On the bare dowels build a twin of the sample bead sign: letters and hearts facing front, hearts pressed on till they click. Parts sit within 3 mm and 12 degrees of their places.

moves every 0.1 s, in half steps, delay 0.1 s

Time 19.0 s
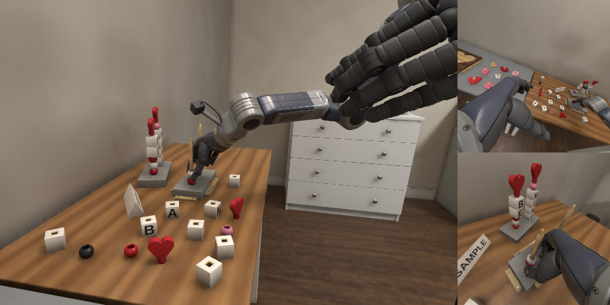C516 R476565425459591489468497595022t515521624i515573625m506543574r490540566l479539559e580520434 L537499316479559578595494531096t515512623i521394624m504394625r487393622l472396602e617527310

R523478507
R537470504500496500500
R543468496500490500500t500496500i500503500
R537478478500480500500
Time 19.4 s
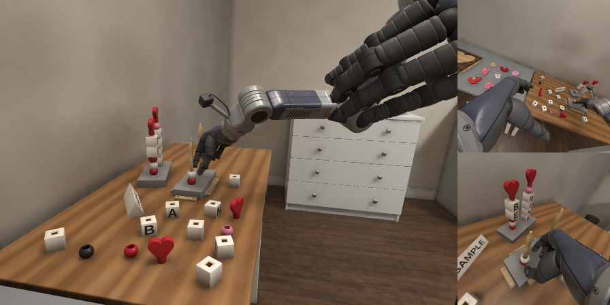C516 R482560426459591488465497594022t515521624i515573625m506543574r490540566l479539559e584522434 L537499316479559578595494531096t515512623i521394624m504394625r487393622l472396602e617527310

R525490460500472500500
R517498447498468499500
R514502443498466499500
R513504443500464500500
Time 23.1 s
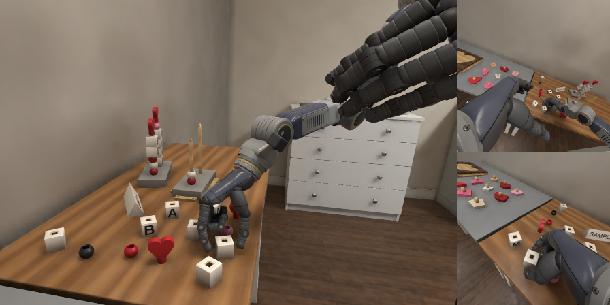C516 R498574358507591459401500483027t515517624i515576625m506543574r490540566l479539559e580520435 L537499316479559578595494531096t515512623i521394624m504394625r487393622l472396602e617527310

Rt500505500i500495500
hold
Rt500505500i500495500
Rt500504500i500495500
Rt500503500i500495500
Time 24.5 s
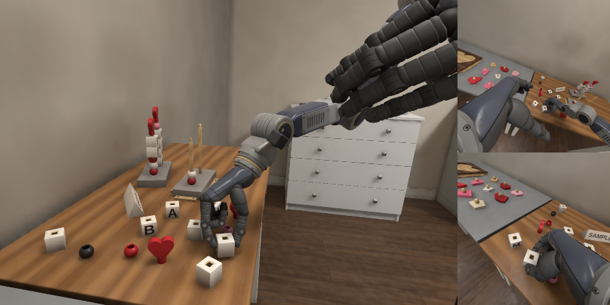C516 R498571358507591459401500483014t515526624i516565625m506543571r490540563l479539556e580520435 L537499316479559578595494531096t515512623i521394624m504394625r487393622l472396602e617527310

R497446533500520500500m500500497r500500497l500500498
R494454547500528500500m500500497l500500498e522506505
R493460555500534500500m500500497r500501497e524508503
R490462556500536500500
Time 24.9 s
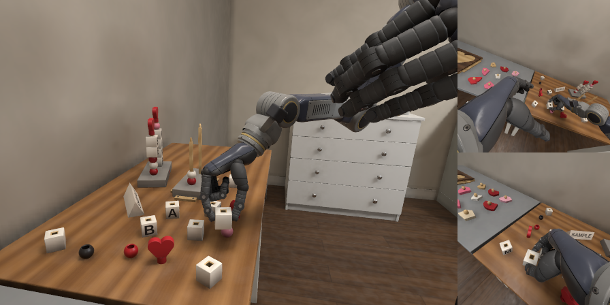C516 R497561365501591458400500497014t515526624i515565625m506544567r491540559l479539553e585522436 L537499316479559578595494531096t515512623i521394624m504394625r487393622l472396602e617527310

R492464557500538500500m500500497l500501499
R492466557500538500500m500501498r499501499
R492466557500536500500
R490464556501536498500
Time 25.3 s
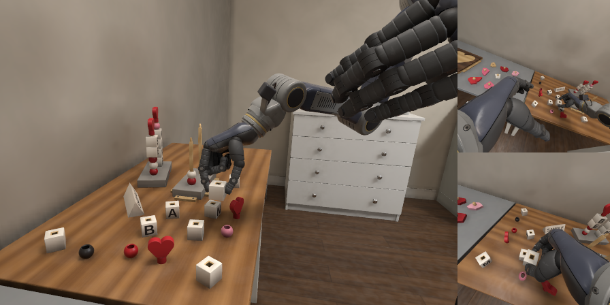C516 R494553378489591459403500526014t515526624i515565625m506544564r490541557l479540552e590524435 L537499316479559578595494531096t515512623i521394624m504394625r487393622l472396602e617527310

R490464556503536499500m500501499r500501499l500501499
R490464556502536501500
R490464556500536500500
R492464557500536500500e480492507
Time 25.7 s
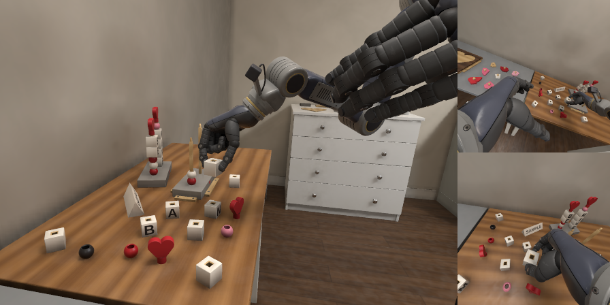C516 R491545391478591464414500551015t515526624i515565625m506545563r490542556l478541551e590524435 L537499316479559578595494531096t515512623i521394624m504394625r487393622l472396602e617527310

R493464555500538500500
R490464556500538500500
R491464555500536500500
R490462556500536500500
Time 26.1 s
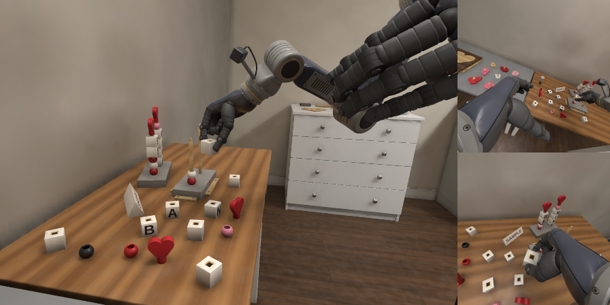C516 R489537404469591471432500574015t515526624i515565625m506545562r490542556l478542551e586522436 L537499316479559578595494531096t515512623i521394624m504394625r487393622l472396602e617527310

R491464555502536501500
R491464555503536499500
R490466556501536498500
R488470556500536500500
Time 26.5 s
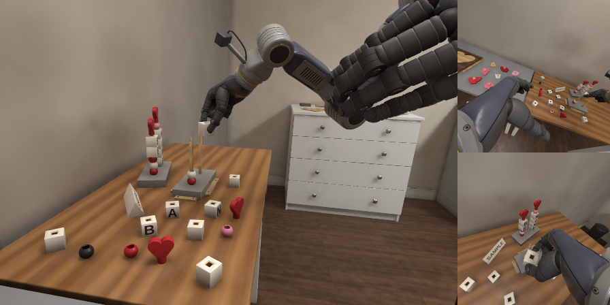C516 R486529416463591481455500589015t515526624i515565625m506545562r490542556l478542551e579520436 L537499316479559578595494531096t515512623i521394624m504394625r487393622l472396602e617527310

R490478556500538500500e465478507
R491488555500538500500
R489494554500536500500
R489498554500536500500
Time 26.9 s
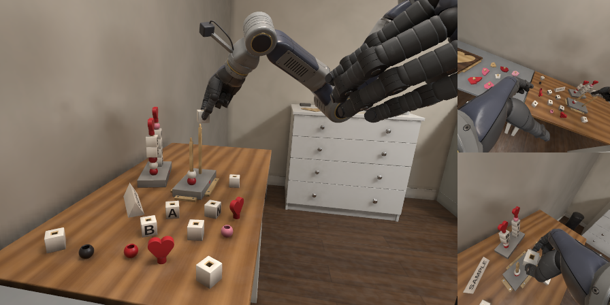C516 R484525429459591492482500598015t515526624i515565625m506545562r490542556l478542551e572515437 L537499316479559578595494531096t515512623i521394624m504394625r487393622l472396602e617527310

R491498555500536500500
R492498553502534501500
R492498542502528501500
R495500528500520500500
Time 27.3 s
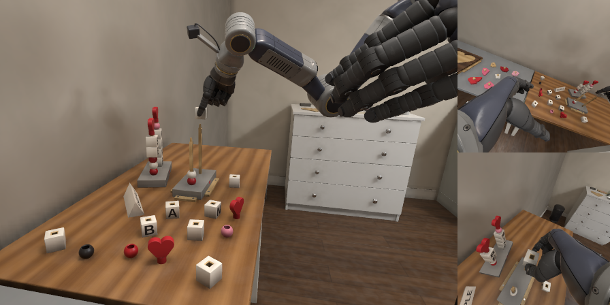C516 R481525441458591504509500600015t515526624i515565625m506545562r490542556l478542551e567512437 L537499316479559578595494531096t515512623i521394624m504394625r487393622l472396602e617527310

R498498516500512500500
hold
hold
R502498501
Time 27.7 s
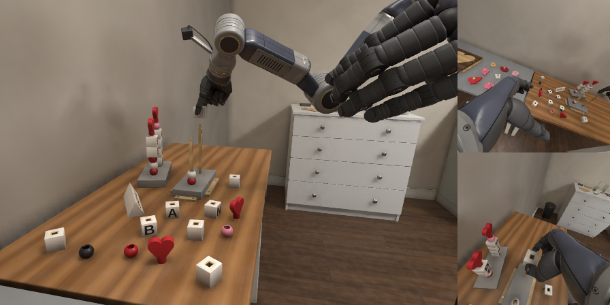C516 R480525446459591508519500598015t515526624i515565625m506545562r490542556l478542551e564510437 L537499316479559578595494531096t515512623i521394624m504394625r487393622l472396602e617527310

hold
hold
R502504501
R504510500500502500500
R504516500
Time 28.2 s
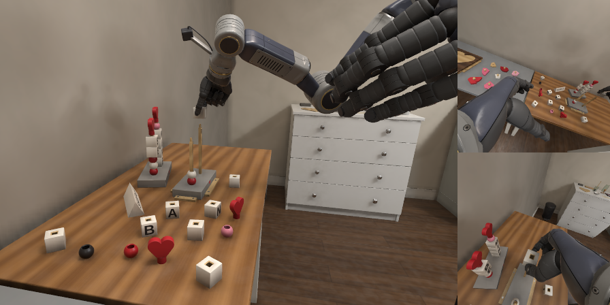C516 R480526446459591508519500598015t515526624i515565625m506545562r490542556l478542551e564510437 L537499316479559578595494531096t515512623i521394624m504394625r487393622l472396602e617527310

R503522499499500497500
R502526501
R504528502500502500500
R504536502
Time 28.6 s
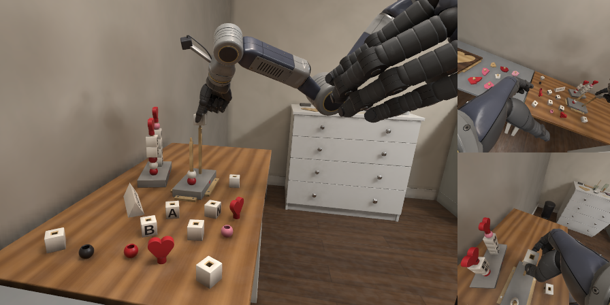C516 R480531446460591508520500598015t515526624i515565625m506545562r490542556l478542551e565511436 L537499316479559578595494531096t515512623i521394624m504394625r487393622l472396602e617527310

R503546499
R503562499e513510501
R502574501
R502582501
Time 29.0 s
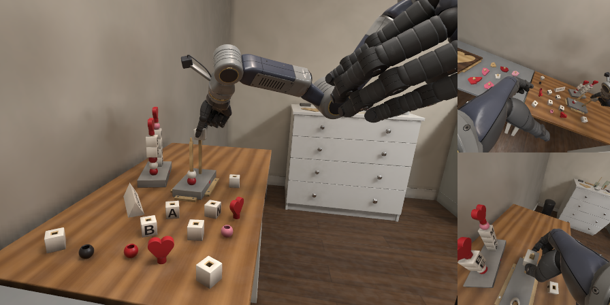C516 R480543446460591509521500598015t515526624i515566625m506545562r490542556l478542551e568513436 L537499316479559578595494531096t515512623i521394624m504394625r487393622l472396602e617527310

R503584499
R503580499
R503572499
R502552501
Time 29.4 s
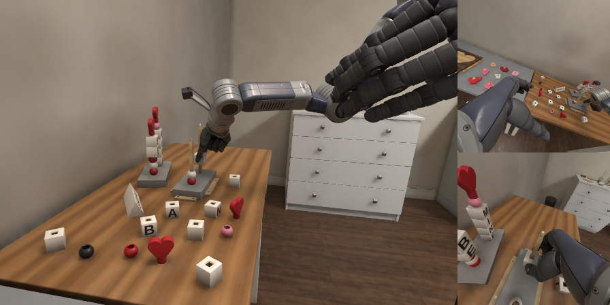C516 R480561446460591508521500598015t515526624i515566625m506545562r490542556l478542551e571515434 L537499316479559578595494531096t515512623i521394624m504394625r487393622l472396602e617527310

R502532501t500510498i501489498
R503514499t500503499i500496499
R503504499t500499500i500501500
Rt500498500i500502500
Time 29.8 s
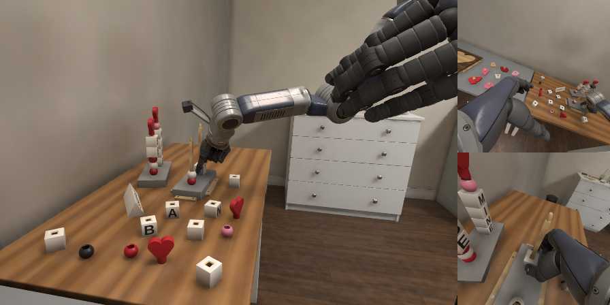C516 R480568446460591509521500598016t515525624i515566625m506545562r490542556l478542551e571516433 L537499316479559578595494531096t515512623i521394624m504394625r487393622l472396602e617527310

Rt500497500i500503500
Rt500496500i500504500
Rt500494500i500508500m500499505r500500503l500500503
Rm500498507r500499504l500499503
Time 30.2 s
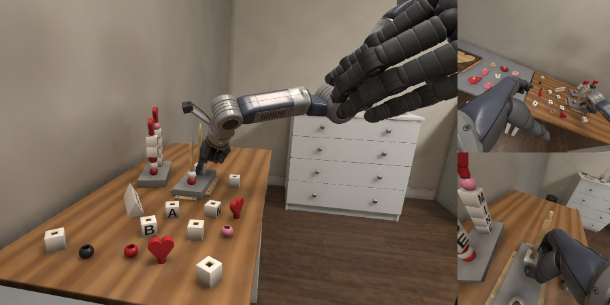C516 R480568446460591508521500598022t515521624i515570625m506545563r490542556l478542551e571516433 L537499316479559578595494531096t515512623i521394624m504394625r487393622l472396602e617527310

Rm500499508r500500505l501498506
Rm500500506r500500504l500499503
Rm500500505r500500503l500500503
R502498501l500500502
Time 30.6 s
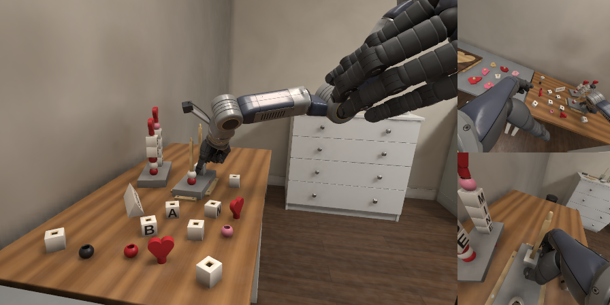C516 R480568446460591508521500598027t515518624i515576626m506544572r490542562l478540556e571516433 L537499316479559578595494531096t515512623i521394624m504394625r487393622l472396602e617527310

Rr500500502
hold
Rl500500501
R504496500r500499501
R512490498
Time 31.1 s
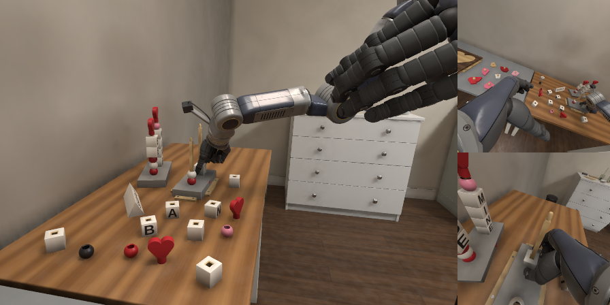C516 R480568446460591508521500598028t515517624i515576626m506543574r490542564l478540559e571516433 L537499316479559578595494531096t515512623i521394624m504394625r487393622l472396602e617527310

R523482496r500499501l501499501
R543468496r500499501
R562454497
R573450502e561526510
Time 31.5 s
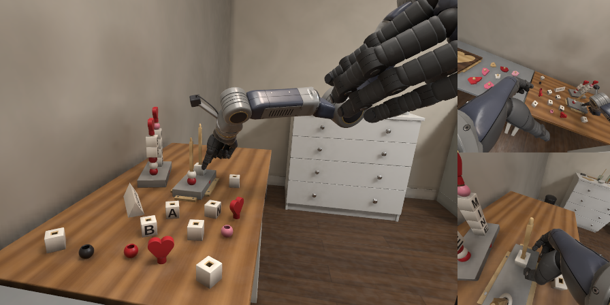C516 R487562445460591508521500598028t515517624i515576626m506543574r490540566l479539560e576519433 L537499316479559578595494531096t515512623i521394624m504394625r487393622l472396602e617527310

R579450506
R580454511
R573460512
R553472508
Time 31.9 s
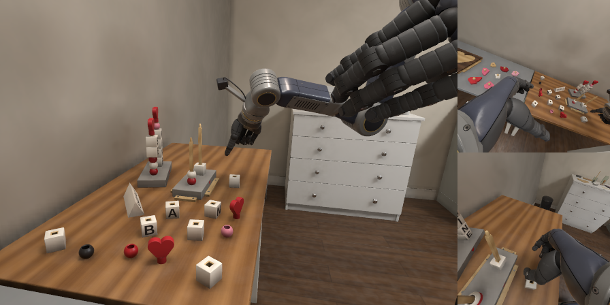C516 R502553446460591508520500598028t515517624i515576626m506543574r490540566l479539560e591524434 L537499316479559578595494531096t515512623i521394624m504394625r487393622l472396602e617527310

R533484505
R516492502
hold
R504498502
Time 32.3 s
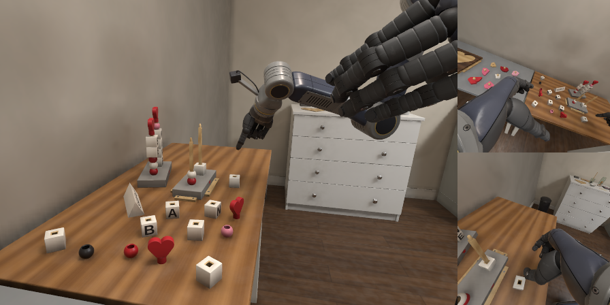C516 R510549447460591508521500598028t515517624i515576626m506543574r490540566l479539560e598526432 L537499316479559578595494531096t515512623i521394624m504394625r487393622l472396602e617527310

hold
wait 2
B502498497
B509492488
R499500502 B520483476
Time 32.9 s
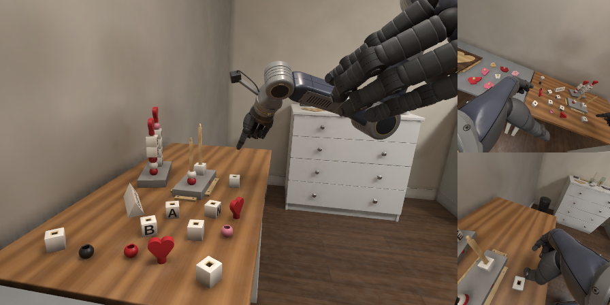C516 R510549448460591509521500598028t515517624i515576626m506543574r490540566l479539560e598526432 L536499317479559578595494530096t515512623i521394624m504394625r487393622l472396602e616527310

B529474465
B536466455
B541461448
B544458444
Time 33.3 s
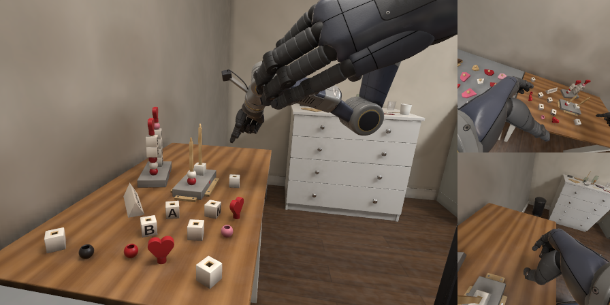C516 R505548469461591513531500595028t515517624i515576626m506543574r490540566l479539560e590526445 L518499336487559580598494521096t515512623i521394624m504394625r487393622l472396602e597527322

B544458444
B541460446
B537465452
B531471460
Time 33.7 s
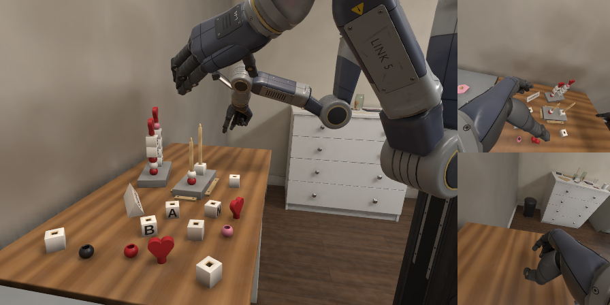C516 R501549507464591519546500589028t515517624i515576626m506543574r490540566l479539560e582526468 L491499373501559581600494504096t515512623i521394624m504394625r487393622l472396602e568527345

B523479471
B513488483
hold
hold
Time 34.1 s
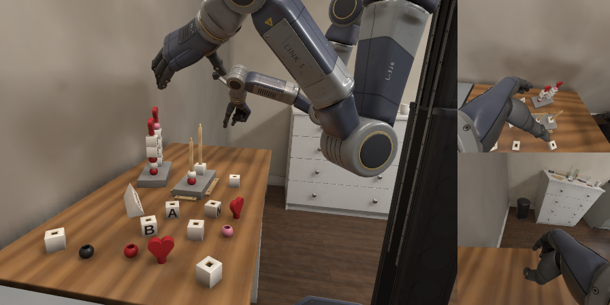C516 R502549528466591522554500584028t515517624i515576626m506543574r490540566l479539560e579526480 L480499396508560580600494495096t515512623i521394624m504394625r487393622l472396602e554527360

hold
hold
hold
hold
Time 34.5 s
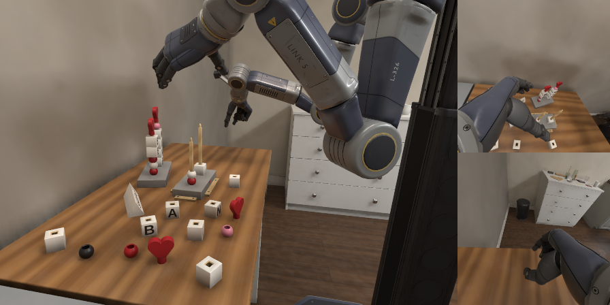C516 R503548526466591522554500584028t515517624i515576626m506543574r490540566l479539560e579526480 L481499394508559580600494495096t515512623i521394624m504394625r487393622l472396602e554527360

hold
hold
hold
hold
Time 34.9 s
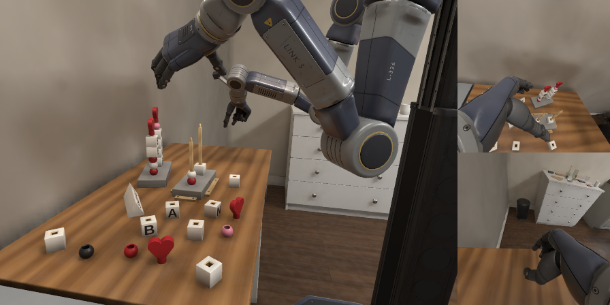C516 R503549527466591522554500584028t515517624i515576626m506543574r490540566l479539560e579526481 L481499395508559580600494494096t515512623i521394624m504394625r487393622l472396602e553527360

hold
Li499500500m500513500r500505501
Li496500500m500539491r500528499l501515506
Li495500500m501556468r501560478l505546502
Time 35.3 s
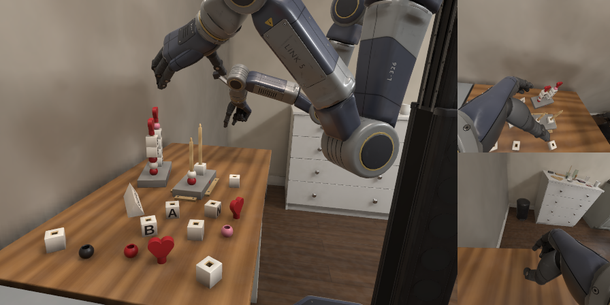C516 R503549527466591522554500584028t515517624i515576626m506543574r490540566l479539560e579526481 L481499395508559580600494495096t515512623i521394624m504397625r487394622l472396602e553527360

Li496500500m502545454r502558452l507563477
Lm502521461r504532448l506546454
Lm501505480r502507468l503516460
Ll501500482
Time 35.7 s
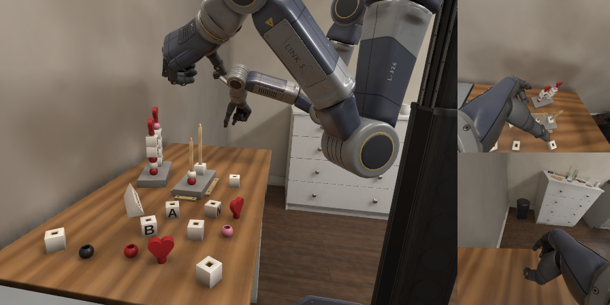C516 R503549527466591522554500584028t515517624i515576626m506543574r490540566l479539560e579526481 L481499395508559580600494495072t515512623i516395624m506456581r490460578l478461581e553527360

Lr500500498l500498495
L501504498t500494501i499511501r500500499l501500496
L497514490497496501500t500488501i499517501
L492528482493492501500t500487501i500515501
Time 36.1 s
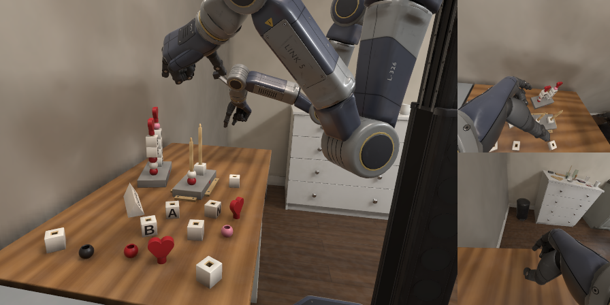C516 R503549527466591522554500584028t515517624i515576626m506543574r490540566l479539560e579526481 L481500395508559580600494495069t515511623i515398625m506456575r490460567l478461561e554527360

L486548471488486502500t500487500i500513500
L482564460484482502500t500487500i500513500
L479574455482480501500t500487500i500512500
L477578452481478499500t500488500i500505500
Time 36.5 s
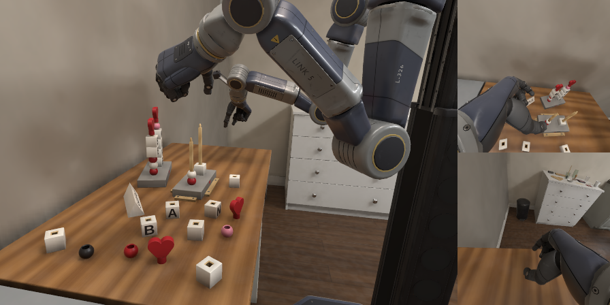C516 R503549527466591522554500584028t515517624i515576626m506543574r490540566l479539560e579526481 L477510388500566575600495505041t515494624i515419625m506456575r490460566l479461560e560528362

L477578452481476499500t500490500i500505500
L476578453481476499500i501509499m500500499r500499499l500500499
L476578453481478499500t500501500i500501500m500500499r500499500l499500500
L476578453481478499500t500497500i500504500l500499500
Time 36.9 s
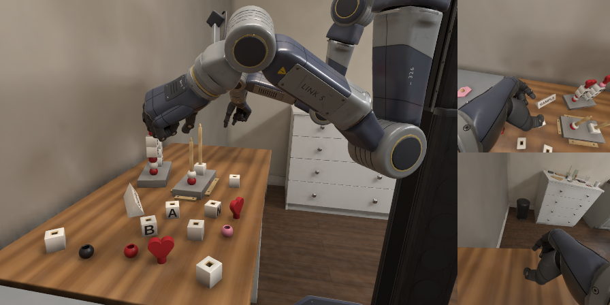C516 R503549527466591522554500584028t515517624i515576626m506543574r490540566l479539560e579526481 L471528378489575565597496522023t515481624i515428625m506456574r490460566l479461559e568528364

L476580453482476497500t500499500i499498500m500500501l500500501
L475580455483476495500
L473578455481478494500
L473576455481478494500
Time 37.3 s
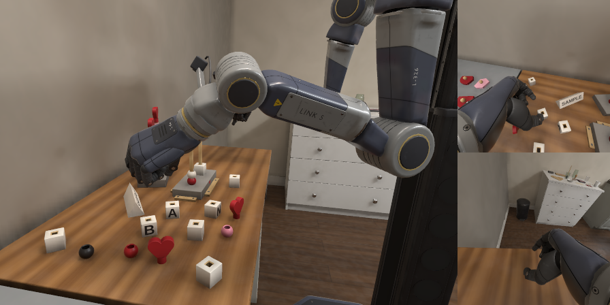C516 R503549527466591522554500584028t515517624i515576626m506543574r490540566l479539560e579526481 L464546367481584551592497539022t515479624i515428625m506457574r490459566l479461560e571528365

L474572457483478495500
L479560466486480497500
L486542475491486496500
L493524486494492498500
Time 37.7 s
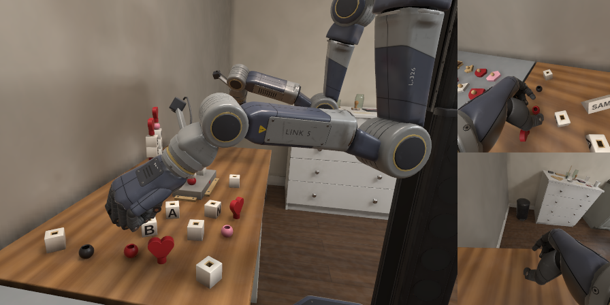C516 R503549527466591522554500584028t515517624i515576626m506543574r490540566l479539560e579526481 L459562357478590537585499552022t515479624i515428625m506457575r490459566l478461560e569528364

L497510492
hold
hold
hold
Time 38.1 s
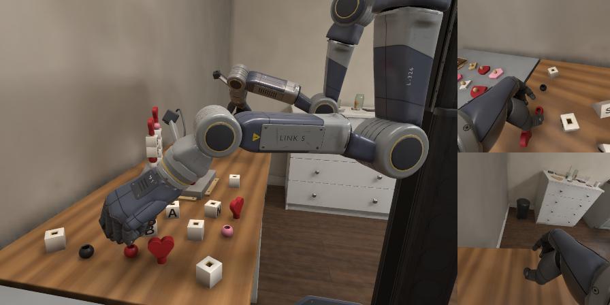C516 R503549527466591522554500584028t515517624i515576626m506543574r490540566l479539560e579526481 L457566355478591534583500555022t515479624i515428625m506457575r490459566l478461560e568528364

hold
hold
hold
L504498502
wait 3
L501504498
L501510498
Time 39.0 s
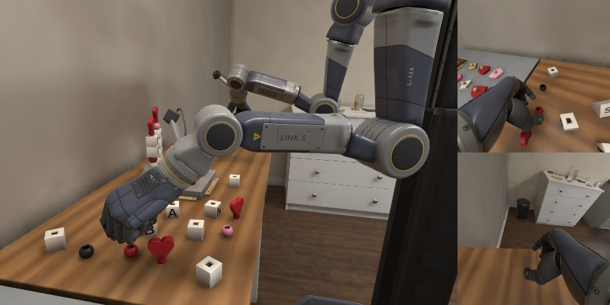C516 R503549527466591522554500584028t515517624i515576626m506543574r490540566l479539560e579526481 L458566355478591534583500555022t515479624i515428625m506457575r490459566l478461560e568528364

L500520500
L500528500
L502532501
L500530500499498502500
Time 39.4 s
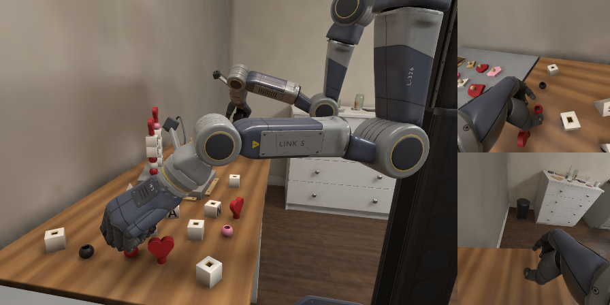C516 R503549527466591522554500584028t515517624i515576626m506543574r490540566l479539560e579526481 L457570355478591534583500555022t515479624i515428625m506457575r490459566l478461560e568528364

L500524500
L502514501
L503506499
hold
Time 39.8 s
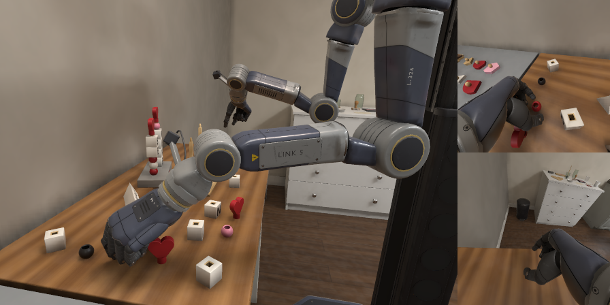C516 R503549527466591522554500584028t515517624i515576626m506543574r490540566l479539560e579526481 L457575355477591534583500556022t515479624i515428625m506457575r490459566l478461560e569528364

hold
Lt499496500i500503500
Lt499495500i500504500
Lt499495500
Lt499495500i500504500
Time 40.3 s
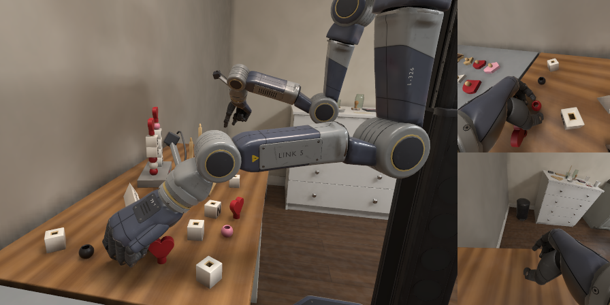C516 R503549527466591522554500584028t515517624i515576626m506543574r490540566l479539560e579526481 L457575355477591534583500556018t516477625i515430625m506457575r490459566l478461560e569528364

Lt499495500i500504500
Lt499495500
Lt499494499i500504500
Lt499494499i500504500
Lt500499499i499500500
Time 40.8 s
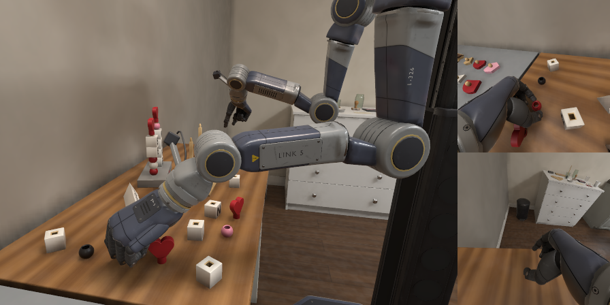C516 R503549527466591522554500584028t515517624i515576626m506543574r490540566l479539560e579526481 L457575355477591534583500556012t516472625i515434625m506457575r490459566l478461560e569528364

Lt500495499i501504499m500500499r500500499l500500499
Lt500491498i501508498m500500497r500500497l501500497
hold
L502496501i501508498m500500497r500500497l501499497
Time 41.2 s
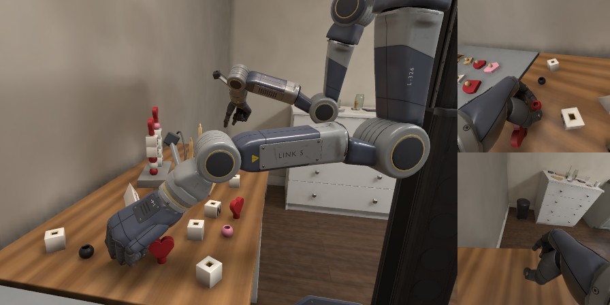C516 R503549527466591522554500584028t515517624i515576626m506543574r490540566l479539560e579526481 L457576355477591534583500556010t516471624i515435625m506456573r490459565l479461559e569528364

L502484501t500494499i501505499m500500497r500500497l501500497
L502468505t500496499i500504499m500500497
L506452522500502500500t501496499m500500497r499499498l500499498
L511440541500506500500
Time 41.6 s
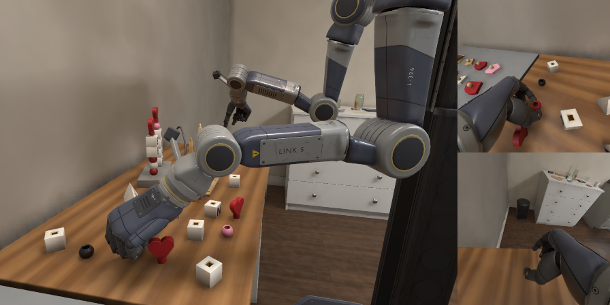C516 R503549527466591522554500584028t515517624i515576626m506543574r490540566l479539560e579526481 L457572356477591533583500556010t515470624i515435625m506456569r491459561l480461555e569528364

L519440566500508500500
L524448583501510498500
L526452590501510498500
L525452592500510500500t501494499i501506499
